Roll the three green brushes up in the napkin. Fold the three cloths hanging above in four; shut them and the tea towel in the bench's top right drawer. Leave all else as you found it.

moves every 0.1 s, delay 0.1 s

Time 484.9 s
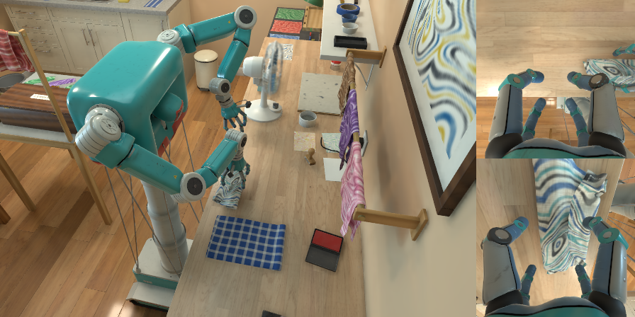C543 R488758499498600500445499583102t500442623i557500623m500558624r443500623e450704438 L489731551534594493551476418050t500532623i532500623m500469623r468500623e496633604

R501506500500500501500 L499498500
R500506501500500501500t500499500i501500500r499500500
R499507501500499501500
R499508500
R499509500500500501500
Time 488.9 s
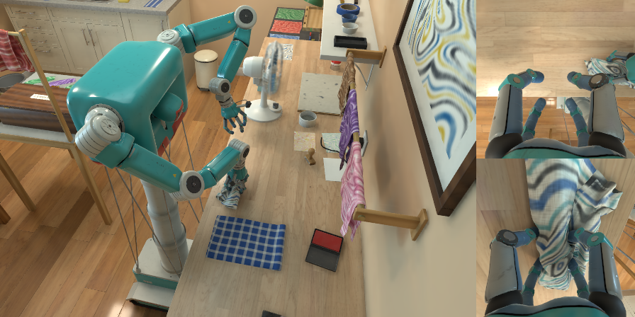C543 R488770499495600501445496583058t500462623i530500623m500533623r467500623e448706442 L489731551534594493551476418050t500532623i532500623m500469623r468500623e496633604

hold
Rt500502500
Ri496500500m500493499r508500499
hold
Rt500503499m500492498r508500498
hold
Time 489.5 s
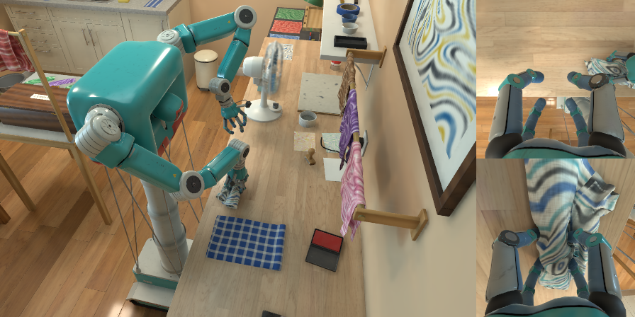C543 R488770499495600501445496583056t500463623i529500623m500533623r468500624e448706442 L489731551534594493551476418050t500532623i532500623m500469623r468500623e496633604

hold
hold
R499497500
R500494500
R500492500
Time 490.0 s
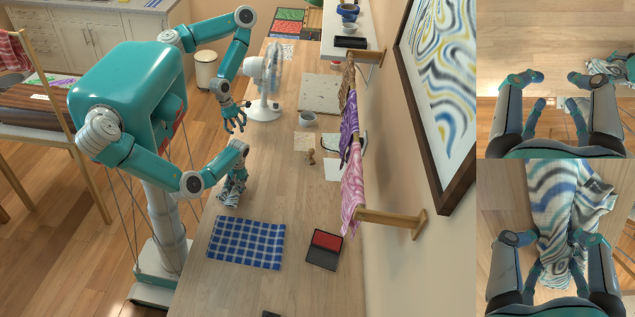C543 R488769499495600501445496583055t500464623i529500623m500533623r468500623e448706442 L489731551534594493551476418050t500532623i532500623m500469623r468500623e496633604

R500492500t500502500
R499493500i497500499m500494499r507500499
R500493499t500502500i497500499m500495500
R501488498r504500500
R501482496t500502500i497500500m500497500
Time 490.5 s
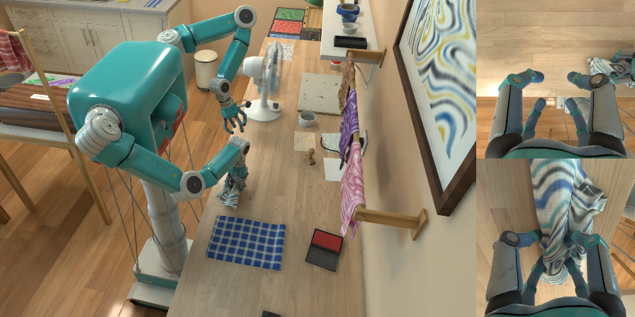C543 R489766499495600501445496583044t500467622i525500622m500525622r476500622e449705441 L489731551534594493551476418050t500532623i532500623m500469623r468500623e496633604

R501480495t500502500r503500500
R502480494t500502500i497500500m500498500
R502480494t500501501i504500501m500504501r495500501
R501480494t500503501r495500501
R501486496t500504501i504500501
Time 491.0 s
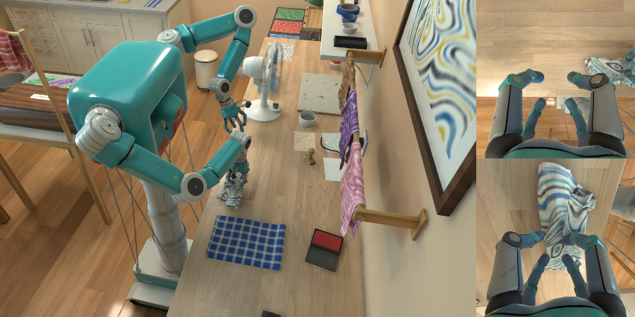C543 R490756496495600501445496583041t500469623i524500622m500524622r477500622e451703437 L489731551534594493551476418050t500532623i532500623m500469623r468500623e496633604

Rt500501500i497500500m500497500r504500500
Rt500502499i495500499m500495499r504500499
Rt500501499i501500500m500501500r498500500
R499499499t500493500i512500501m500511501r488500501 L500502496500500501500t500508500i508500500m500491500r492500500
R498499496t500484501i521500501m500520501r479500501 L500507488501500503500t500517500i517500500m500483500r483500500
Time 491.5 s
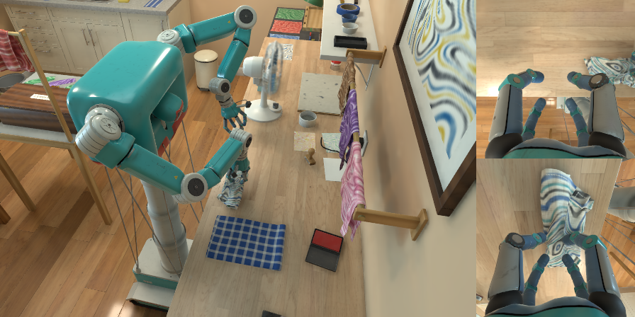C543 R490753495495600501445496583038t500473623i524500623m500524622r476500623e452702436 L489731551534594493551476418050t500532623i532500623m500468623r468500623e496633604

R498500493t500478500i524500500m500524500r476500500 L500510482501500505500t500517500i518500500m500482500r482500500
R498500492t500484500m500518500 L501511479501500506500r488500500
R497500493500500499500 L501511480501500506500
R497500494 L501511481501500506500e507504477
R497500494r498500500 L501512481501500506500e506505476
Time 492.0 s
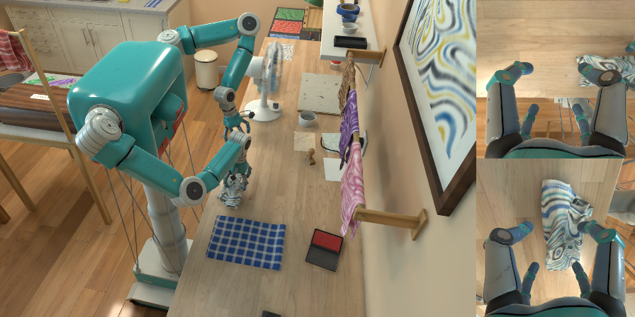C543 R489754492495600501445496583086t500450623i549500623m500549623r451500623e451703433 L490738541524597495553483417087t500550623i550500623m500450623r450500623e500637594

R498499493 L501511480501500505500
R498500492 L501511480501500505500
R498499493 L501511481501500506500
R497499494 L501512481501500506500
R497500494 L501511480501500505500
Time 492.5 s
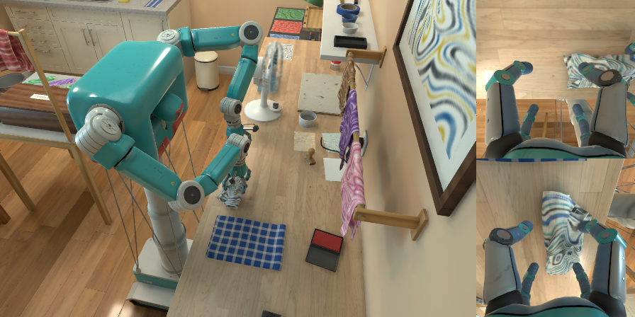C543 R489754488496600501444496583087t500450623i550500623m500550623r450500623e450704429 L491745531514599498555491417088t500550623i551500623m500449623r450500623e502641582

R497500493 L501511480501500505500e501510478
R498500493499500499500 L501512481501500506500e501509481
R498501493 L501512482501500506500e500511482
R498502494 L501513482501500506500e499513483
R498505494t500498500i503500500m500502500r498500500 L501514484500500505500t500504500i504500500m500496500r495500500
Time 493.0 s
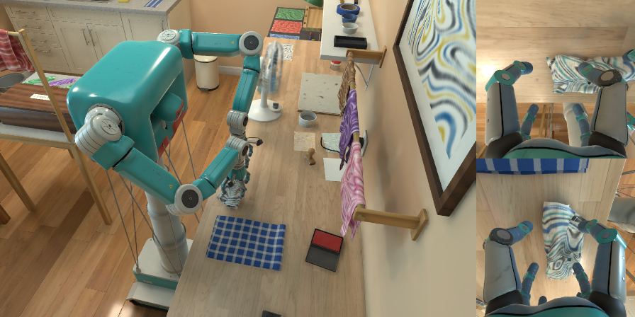C543 R488755484496600500444498583087t500450623i550500623m500550623r450500623e448704426 L491752520503600500555498417088t500550623i551500623m500449623r450500623e503646571

R498508495 L501515486500500503500
R497513496t500498500m500502500 L500517489500500502500
R498514497i501500500 L500517491500500502500
R499514498 L499516493
R499513499 L499515496500500501500
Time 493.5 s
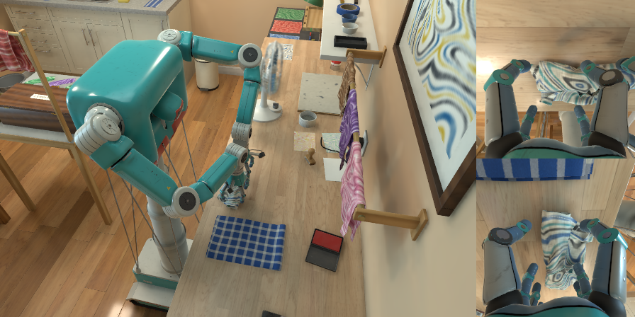C543 R487762482496600500445498583091t500447623i553500623m500552623r448500623e446705424 L492761514497600501555502417095t500554623i554500623m500446623r445500623e502655565

R499512499 L500513498
R499511500501500501500 L499512500
R499511500 L499511500501500500500
R499511500 L500511501501500501500
R499508500 L500509500
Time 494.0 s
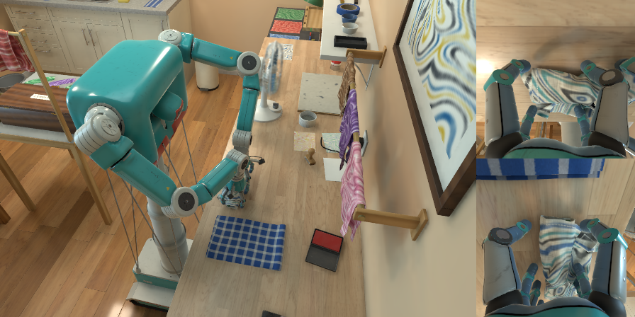C543 R487769482495600501445496583091t500447623i553500623m500552623r448500623e445707425 L492769513496600501555504417095t500554623i554500623m500446623r445500623e500662563

R499503501
hold
Rr499500500
hold
Rt500506500i495500500m500496500r505500500 Lt500492500i495500500m500504500r504500500
hold
Ri495500500m500495500r506500500 Lt500495500i495500500m500504500r504500500
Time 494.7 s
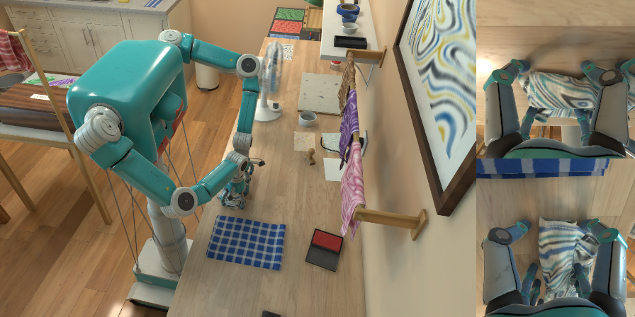C543 R487770482496600501445497583091t500447623i552500623m500552623r448500623e444707426 L492771513495600502555504417093t500553623i554500623m500446623r446500623e500664562

Ri495500500m500495500r506500500 Li495500500m500504500r504500500
R499500500500500501500i495500500m500495500r505500500 Lt500501500i495500500m500504500r505500500
Rt500498500i495500500m500495500r505500500 Li495500500m500505500
Ri495500500m500495500r505500500 Lt500499500i495500500m500505500r505500500
Ri495500500m500495500r505500500 Lt500497500i495500500m500505500r505500500
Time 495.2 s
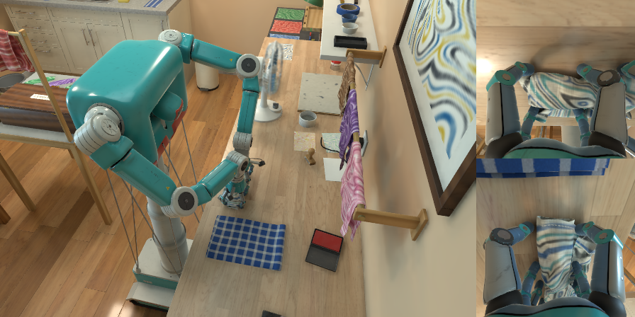C543 R487770482496600501445497583081t500451623i544500623m500545623r455500623e444707426 L492771513495600501555504417082t500548623i547500623m500452623r452500623e500664562

Ri495500500m500495500r505500500 Li495500500m500505500r505500500
Ri495500500m500495500r505500500 Lt500496500i495500500m500505500r505500500
Ri495500500m500495500r505500501 Lt500495500i495500500m500505500r505500500
Ri495500500m500495499r505500500 Lt500495500i495500500m500505500r505500500
Ri495500500m500495500r505500500 Lt500495500i495500500m500505500r505500500
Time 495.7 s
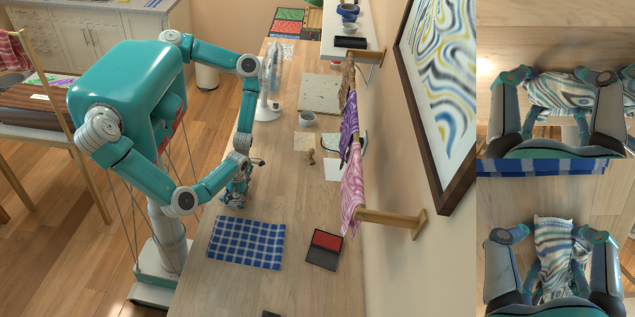C543 R487770482495600501445496583075t500450623i537500623m500539623r460500623e444707426 L492771513495600501555504417070t500543623i541500623m500459623r458500623e500664562

Ri495500500m500495500 Lt500495500i495500500m500505500r505500500
Ri495500500m500495500r505500500 Lt500495500i495500500m500506500r505500500
Ri495500500m500495500r505500500 Lt500495500i495500500m500506500r505500500
Ri495500500m500495500 Lt500494500i495500500m500506500r506500500
Ri495500500m500495500r505500500 Lt500494500i495500500m500506500r506500500
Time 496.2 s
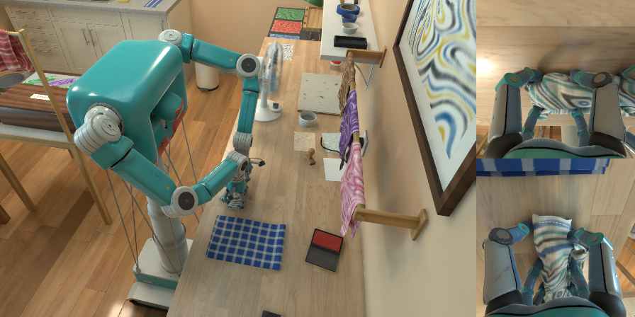C543 R487770482495600501444496583070t500449623i530500623m500533623r465500623e444707426 L492771513495600501555504417057t500537624i535500623m500466624r465500624e500664562

Ri495500500m500494500 Lt500494499i495500500m500507499r506500499
Ri495500500 Lt500493499i494500500r507500499
Ri495500500m500493499r505500500 Lt500498499m500503499
Ri495500500m500493499 Li493500499
Ri494500500m500493499r505500500 Li496500499r502500499
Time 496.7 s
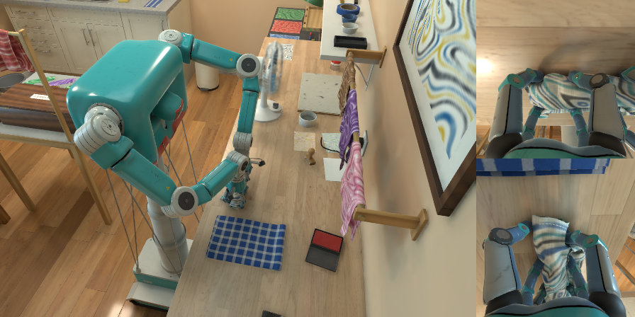C543 R487770482496600502445496583066t500449623i525500623m500529624r466500623e444707426 L492770513495600501555504417054t500534624i533500624m500467624r467500624e500664562

Ri494500499m500493499r501500499 Lt500494499i493500498m500508498r507500498
Ri494500499m500493499 Lt500491498i489500497m500512497r511500497
Ri499500499m500496499r501500500
Rt500505500i494500498m500494498r507500499 Lm500511497
Rt500508500i491500496m500491496r512500498
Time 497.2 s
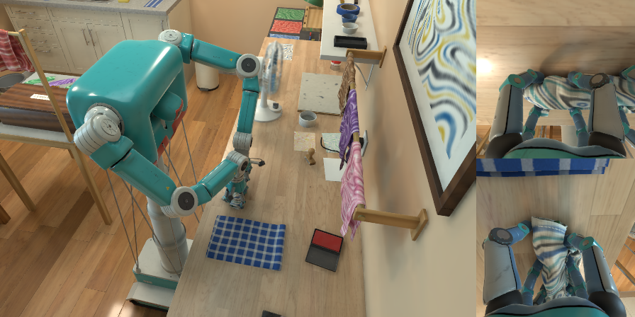C543 R487770482495600502445496583061t500449623i520500623m500524624r464500623e444707426 L492770513495600501555504417051t500533623i531500623m500469623r470500623e500664562

Rt500508500
Rt500506500i492500497m500491497r512500498
Rt500505499i492500497r513500497
Ri491500497m500491497r514500497
Rt500504499r515500497
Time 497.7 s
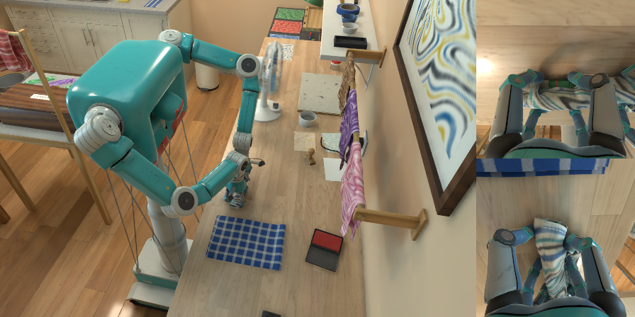C543 R487770482496600502445496583050t500457623i516500622m500520622r465500623e444707426 L492770512495600501555504417050t500532623i531500623m500469623r471500623e500664562

Rt500503500i491500497m500491497
hold
Rt500503500
Ri490500496m500490497
Rr516500497
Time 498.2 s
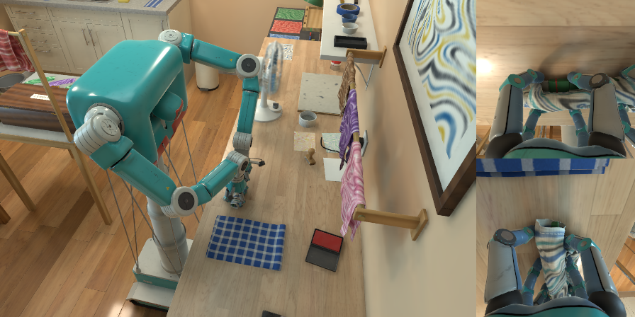C543 R487770482496600502445496583049t500458623i516500623m500520623r465500623e444707426 L492771512495600501555504417050t500532623i531500623m500469623r471500623e500664562

Rt500504500 L499499501
hold
Rm500490496
hold
Ri489500496m500489496
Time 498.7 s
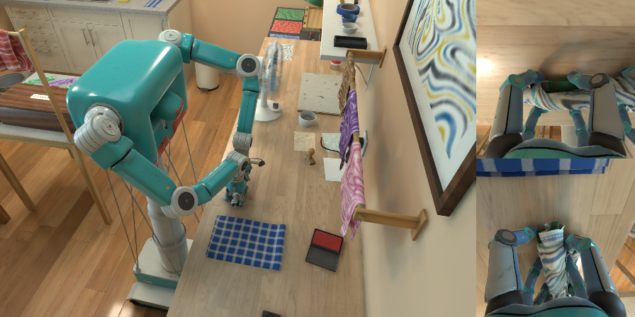C543 R487770482496600502445496583048t500459623i516500623m500520623r465500624e444707426 L492771513495600501555504417050t500532623i531500623m500469623r471500623e500664562

hold
hold
hold
hold
hold
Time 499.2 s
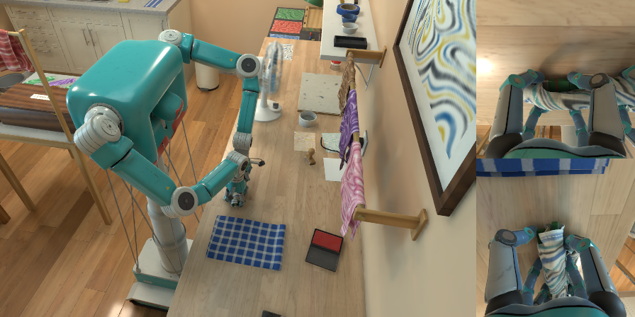C543 R487770482496600502445496583048t500459623i516500623m500520623r465500624e444707426 L492771513495600501555504417050t500532623i531500623m500469623r471500623e500664562

hold
hold
hold
hold
hold
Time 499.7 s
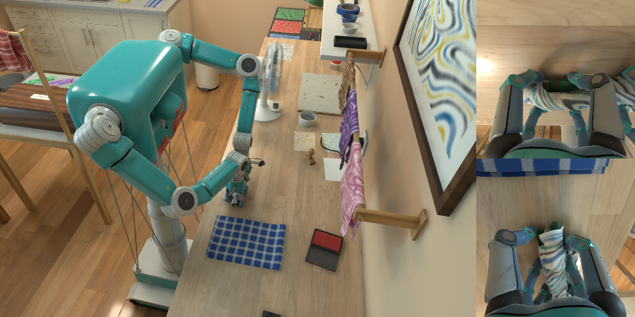C543 R487770482496600502445496583048t500459623i516500623m500520623r465500624e444707426 L492771513495600501555504417050t500532623i531500623m500469623r471500623e500664562

hold
hold
hold
hold
hold
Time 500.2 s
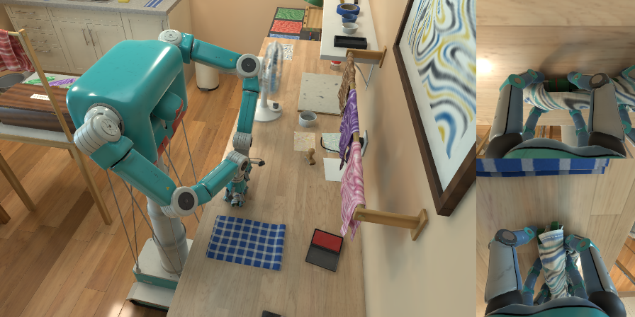C543 R487770482496600502445496583048t500459623i516500623m500520623r465500624e444707426 L492771513495600501555504417050t500532623i531500623m500469623r471500623e500664562

hold
hold
hold
hold
hold
hold
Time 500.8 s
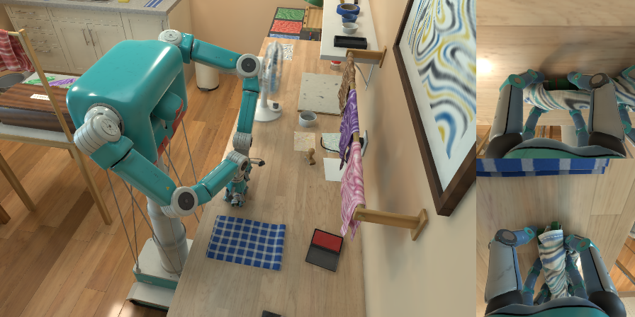C543 R487770482496600502445496583048t500459623i516500623m500520623r465500624e444707426 L492771513495600501555504417050t500532623i531500623m500469623r471500623e500664562

hold
hold
hold
hold
hold
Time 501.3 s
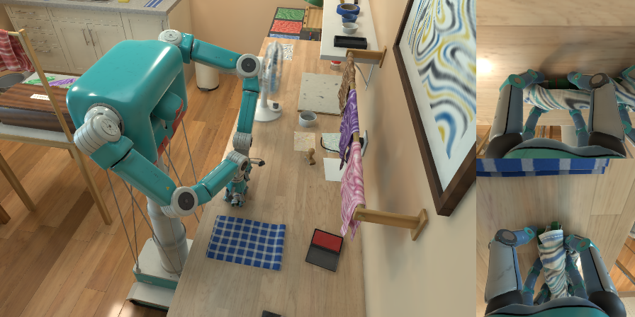C543 R487770482496600502445496583048t500459623i516500623m500520623r465500624e444707426 L492771513495600501555504417050t500532623i531500623m500469623r471500623e500664562

hold
hold
hold
hold
hold
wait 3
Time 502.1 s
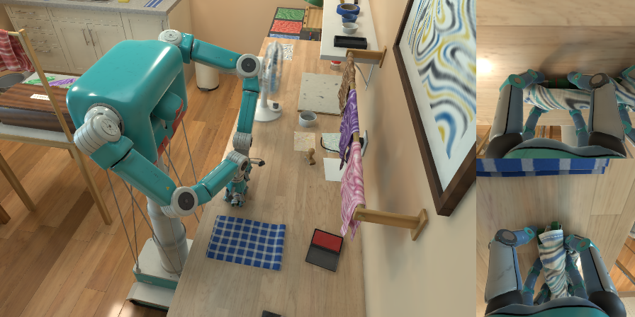C543 R487770482496600502445496583048t500459623i516500623m500520623r465500624e444707426 L492771513495600501555504417050t500532623i531500623m500469623r471500623e500664562

hold
hold
hold
hold
hold
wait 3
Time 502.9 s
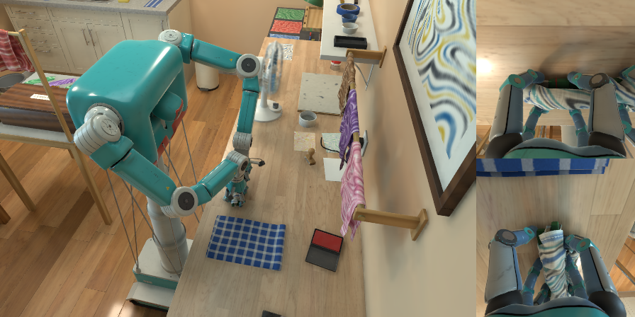C543 R487770482496600502445496583048t500459623i516500623m500520623r465500624e444707426 L492771513495600501555504417050t500532623i531500623m500469623r471500623e500664562

hold
hold
hold
hold
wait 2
R498501498
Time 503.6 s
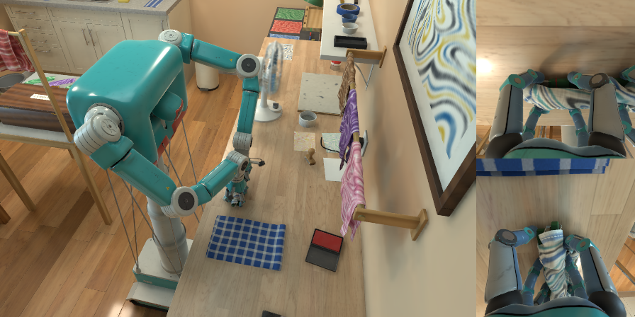C543 R487770482496600502445496583048t500459623i516500623m500520623r465500624e444707426 L492771513495600501555504417049t500532623i531500623m500469623r471500623e500664562

hold
hold
hold
hold
hold
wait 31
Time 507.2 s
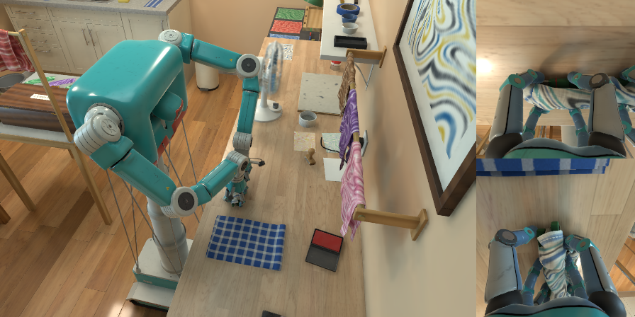C543 R487770482496600502445496583048t500459623i516500623m500520623r465500624e444707426 L492771513495600501555504417049t500532623i531500623m500469623r471500623e500664562

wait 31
Rt500504499r517500496
Rt500503500i497500498m500497498r511500498 Lt500497499i495500498m500505498r504500498
R499500498t500499500i514500500m500512500r500500499 Lt500504500i504500500m500496500r495500500
Rt500497500i527500500m500523500r492500499 Lt500509500i511500500m500489500r488500500
Rt500496500i528500500m500524500r490500500 Lt500510500i511500500m500488500r487500500
